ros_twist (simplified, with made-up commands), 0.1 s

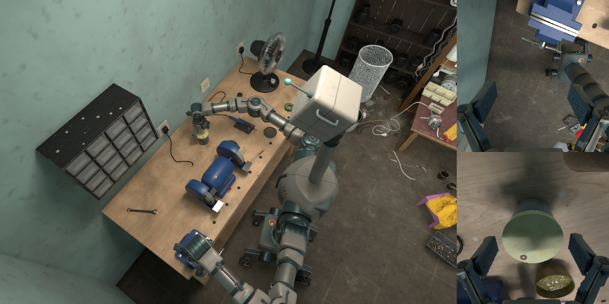R 643 -294 80, 0 0 -100, -39 -92 1, 96. L 337 421 322, 0 0 -100, 0 -100 0, 96. Base. Camera 148 574 1472, 19 -48 -86, -95 -29 -4

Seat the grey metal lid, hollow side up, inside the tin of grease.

right_twist: {linear: {x: -0.001, y: -0.003, z: 0.056}, angular: {x: 0.00, y: 0.00, z: 0.00}}
right_gripper: {position: 0.096}
left_twist: {linear: {x: 0.000, y: 0.000, z: 0.000}, angular: {x: 0.00, y: 0.00, z: 0.00}}
left_gripper: {position: 0.096}
cmd_vel: {linear: {x: 0.000, y: 0.000}, angular: {z: 0.00}}
